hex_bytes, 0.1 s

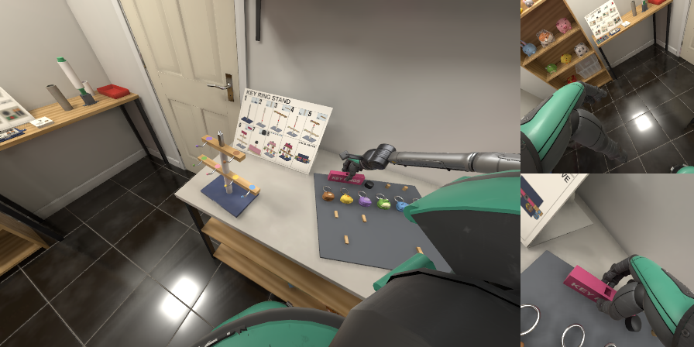R 387 534 520, 0 100 0, 16 0 99, 20, tips 15 28 125, 24 63 125, 7 63 126, -10 40 66, -21 39 60. L -516 102 -70, 11 98 17, 86 -1 -50, 96, tips 15 12 123, 21 -106 124, 4 -106 125, -13 -107 122, -28 -104 102. Base. Head -25 43. Camera 1378, 2 71 70, 100 -2 0

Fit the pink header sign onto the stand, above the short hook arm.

800800800800800800FB280D8717C97F67C77E67FF7CD7E28008007F38068007F2800800800800800800000800800800800800800800800800800800800800800800800800800800800
